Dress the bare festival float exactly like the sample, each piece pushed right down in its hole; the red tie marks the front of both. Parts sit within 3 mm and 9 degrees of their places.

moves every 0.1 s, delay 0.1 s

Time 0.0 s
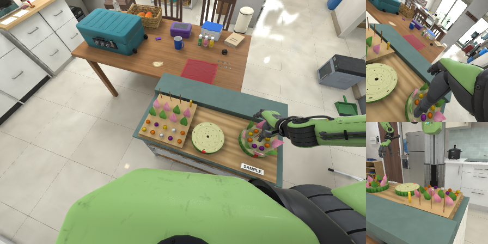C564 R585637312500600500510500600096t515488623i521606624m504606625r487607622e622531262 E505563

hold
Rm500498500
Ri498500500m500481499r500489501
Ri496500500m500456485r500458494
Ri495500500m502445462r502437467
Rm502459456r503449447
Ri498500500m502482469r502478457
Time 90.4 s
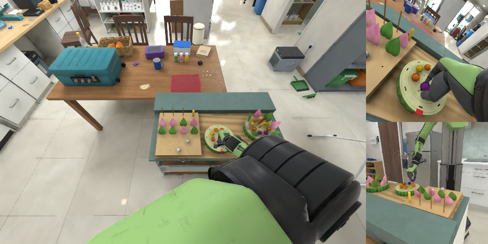C558 R559699338500600500507500600013t514526624i515565625m506544563r490544556e589615256 E472558

R499504500
R500504501
R501504501
R501504500
R500504500
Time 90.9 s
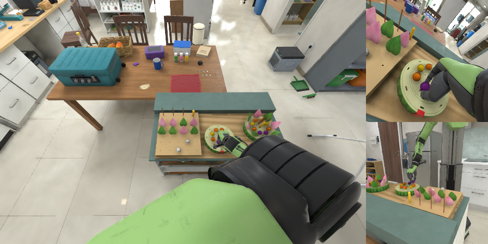C558 R559701338500600500506500600013t514526624i515565625m506544563r490544556e587617257 E472558

R500504500
R499505500
R499505500500499500500
R500506500
R500506500500499500500
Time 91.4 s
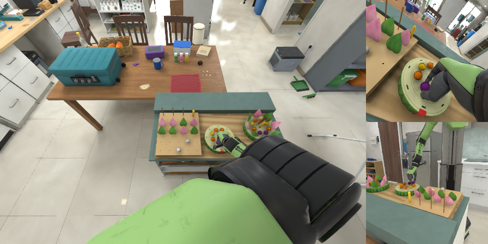C558 R559704338500600500505500600013t514526624i515565625m506544563r490544556e586618257 E472558

R500506500
R500505500
R500505500
R500504500500499500500
R500502500
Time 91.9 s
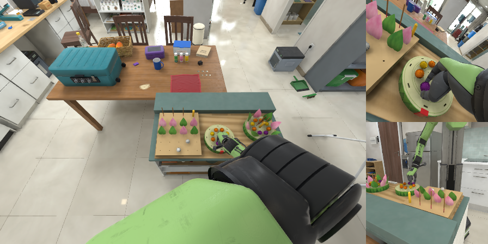C558 R559707338500600500505500600013t514526624i515565625m506544563r490544556e584619257 E472558

R500501500t503514496m500501499
hold
Rt503513497i502487497
Rt501506499i501494499
R500500500t499500500i500501500m500499501
Rt500498500i500502500
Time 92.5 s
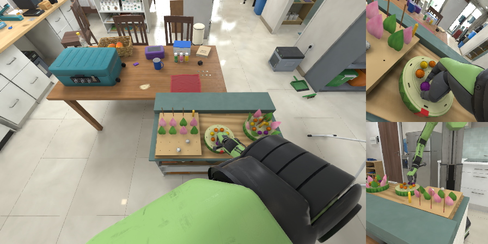C558 R559707339500600500504500600015t515526624i515565626m506545562r490544556e584619257 E472558

R500500500t500497500i500503500
R500495500t500496500i500504500
R500488500
R500482500501500499500t500499500i500503500m500499504r500498504
R500479500501499499500t501500500i500502500m500500506r500499505
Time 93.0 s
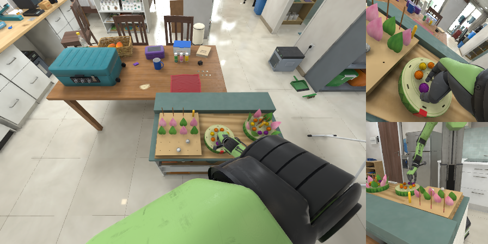C558 R559704338500600500504500600021t514521624i515570626m506544563r490544556e585618256 E472558

R495475505501496497500m500500506r500499505
R490473512502493494500m500500506r500499505
R482474524503491492500m500500502r500499505
R476479534503491491500m500500502r500499504
R471486540502491491500m500500502
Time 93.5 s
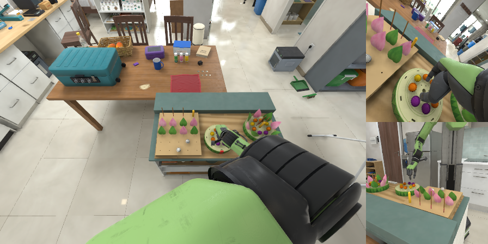C558 R554691346509599504493496600021t515521624i515572626m506544571r490541564e589615259 E472558

R469491543502490491500r500499501
R469494544502488491500m500500502
R470497544501487491500
R470499544501486491500
R470499544502485491500
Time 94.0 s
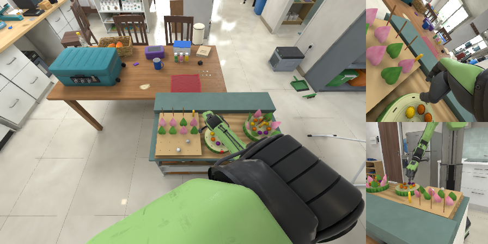C558 R539687368524597511473496596021t515521624i515572626m506543574r490540566e570626273 E472558

R470499544502485491500
R470500543501486492500
R472501541501488493500
R475503538501491495500
R480505529501493498500
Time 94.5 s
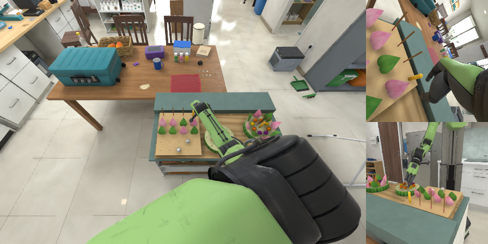C558 R525688390534592519451500587021t515521624i515572626m506543574r490540566e548626292 E472558

R487507519501496499500
R493506509
hold
hold
hold
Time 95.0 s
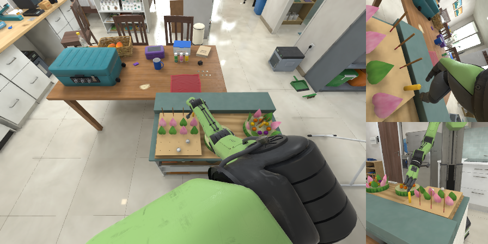C558 R520690398534591522446500584021t515521624i515572626m506543574r490540566e539622302 E472558

R500502500500499500500t500501501i500497500
R499505500t500501500i500497499
R499512500500499500500t501507499i501492498m500500499r500500499
R499517500500499500500t500502500i500498500m500500501r500500501
R499519500500499500500t500506499i500495499m500500499r500500499
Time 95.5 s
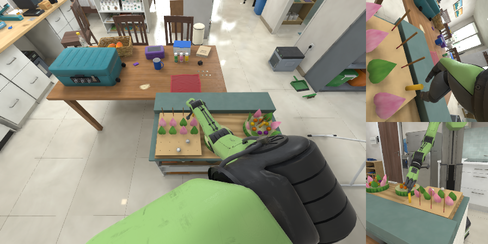C558 R519693398534591522445500584015t515525624i516567624m506543573r490540565e538621303 E472558

R499516499500499500500t499500501i499501501m500500501r500500501
R500509500t500503500i500498500r500500499
Rt500498501i500503501r500500501
R500500500t500499500i500501500
hold
Rt500505500i500496500
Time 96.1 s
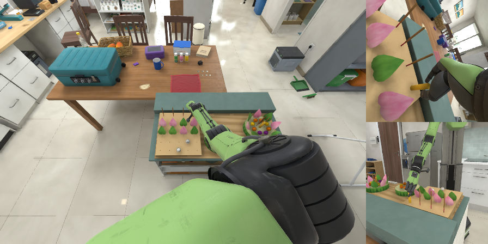C558 R519699398534591523444500583014t515526625i516568625m506543574r490540566e535619306 E472558

hold
Rt500505500i500496500
Rt500505500i500495500
Rt500505500i500495500
Rt500505500i500495500
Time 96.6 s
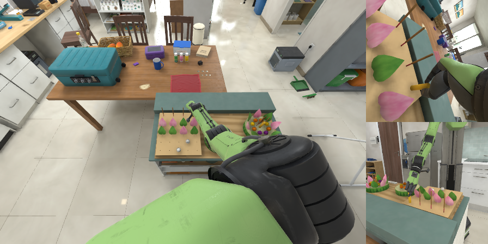C558 R519699398534591523444500583005t515533625i516562626m506543574r490540566e535619306 E472558

Rt500502499i500497499
Rt501507497i501492497m500500498r500500498
Rt501513495i502487495m500500497r500500497
Rt501515495i502487495m500500497
R500498500m500500497r500500497
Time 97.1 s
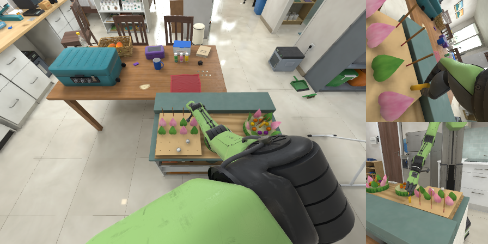C558 R519699398534591523444500583002t515534624i516560625m506544572r490540564e535619306 E472558

R500492500m500500497r500500497
R500485500500501500500m500500497
R500480499m500500497r500500497
R502478497500502500500
R509478490500502499500m500500497r500501497
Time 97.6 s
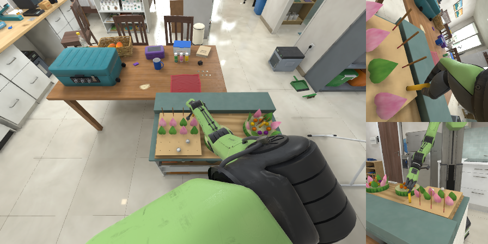C558 R519692398534591522445500584002t515534624i516560625m507544568r490540560e537621303 E472558

R517479481501502499500
R526484471501503499500t501513496m500500497r500501498
R533488463501505499500
R538493460501505500500
R539497460501505500500m500501498r500501499
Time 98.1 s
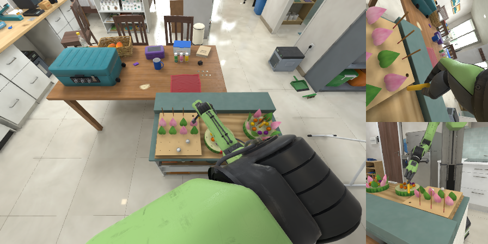C558 R531684384537591522450499587002t515534624i516560625m507544564r490541557e552626289 E472558

R538499460500505500500
R538500460500504500500
R538501459500501500500
R538503460500499499500
R536506463499497499500
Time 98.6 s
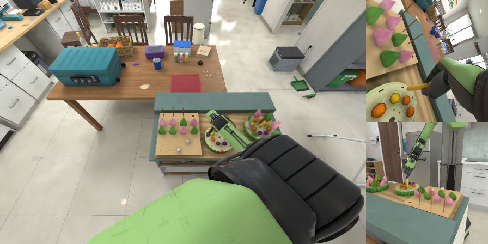C558 R551683363537590521455498589003t515534624i516560625m507545563r490542556e577622272 E472558

R531509467499496500500
R522512477498498501500
R514513487
R506509495499501501500
hold
